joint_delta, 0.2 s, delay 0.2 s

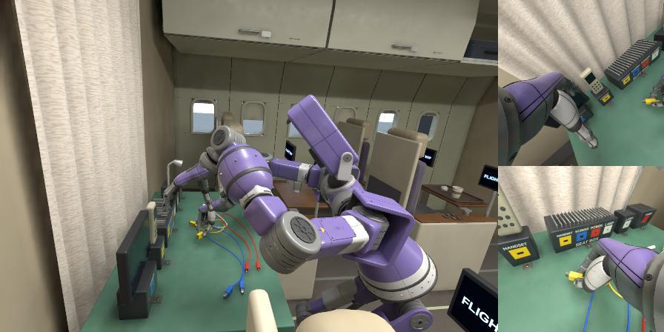R joints 127 28 -95 109 -130 80 -51, 583 5 47, 20 43 -88, 84 -54 -7, 1, tips 15 34 124, 16 56 125, 7 44 64, -10 42 56. L joints 136 45 -67 98 73 -97 48, 575 183 241, 0 0 -100, -100 0 0, 96, tips 15 12 123, 21 -106 124, 4 -106 125, -13 -107 122. Torso joints 309. Base. Camera 390 838 569, 4 -96 -29, -100 -6 6

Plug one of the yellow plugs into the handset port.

R465449609313736486494499t502520493i503481492m500501498r500501500
